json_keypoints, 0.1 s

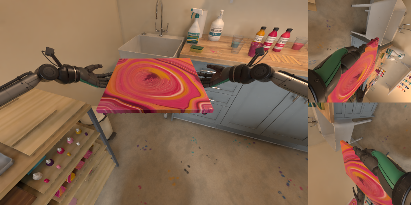R 639 -193 219, 52 84 14, 42 -11 -90, 15, tips 69 88 87, 30 115 118, 6 122 125, -19 114 119, -42 97 103. L 639 186 218, 50 -85 14, -43 -11 90, 16, tips 69 -87 87, 30 -114 118, 6 -122 125, -19 -115 119, -43 -98 103. Base. Head 0 38. Camera 132 -2 488, 73 0 -69, 0 -100 0
{"right": {"points": [576.9, -294.8, 202.6, 631.6, -191.5, 235.0, 646.5, -195.4, 203.3], "thumb": [68.6, 88.0, 86.9], "index": [30.1, 114.6, 117.9], "middle": [5.7, 121.9, 124.6], "ring": [-18.8, 114.5, 119.5], "little": [-42.3, 96.8, 103.0]}, "left": {"points": [578.8, 288.8, 201.5, 631.4, 184.4, 234.1, 646.8, 188.3, 201.7], "thumb": [68.9, -87.3, 86.5], "index": [29.9, -114.3, 117.9], "middle": [5.7, -122.4, 125.3], "ring": [-19.1, -114.6, 119.1], "little": [-42.7, -98.4, 102.9]}, "base": [0.0, 0.0, 0.000], "head": [-0.001, 0.664]}

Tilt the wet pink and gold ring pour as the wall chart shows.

{"right": {"points": [570.9, -293.2, 207.4, 625.6, -189.9, 239.6, 640.3, -193.8, 208.9], "thumb": [68.7, 87.7, 87.0], "index": [29.9, 113.8, 118.1], "middle": [5.9, 119.9, 125.2], "little": [-42.3, 96.8, 104.0]}, "left": {"points": [572.9, 289.8, 205.6, 625.7, 185.5, 237.8, 640.4, 189.1, 207.4], "thumb": [68.8, -87.3, 86.6], "index": [29.6, -113.9, 118.7], "middle": [6.3, -119.0, 125.9], "ring": [-19.0, -114.6, 119.1], "little": [-42.1, -96.9, 102.8]}, "base": [-0.4, 0.1, 0.000]}
